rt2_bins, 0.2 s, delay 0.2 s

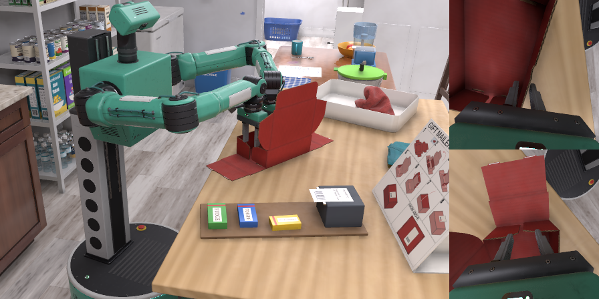R 548 36 81, 0 -1 -100, -92 39 -1, 48. L 551 209 56, 0 0 -100, -94 35 0, 24. Base. Camera 1169 -1548 838, -38 82 -42, 91 42 1

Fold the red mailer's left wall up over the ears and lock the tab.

0 128 128 128 128 128 128 138 136 136 148 128 128 147 189 128 128 128
